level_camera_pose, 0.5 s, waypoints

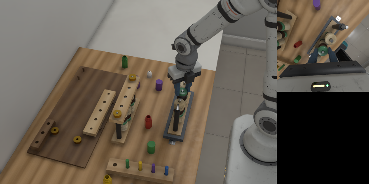R 157 941 906, 0 100 -1, 91 0 41, 34. Base. Camera 1082, -1 72 69, 100 1 0
R539735477500600499591500541034 B500500500

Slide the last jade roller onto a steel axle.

R539738477500600499591500541049
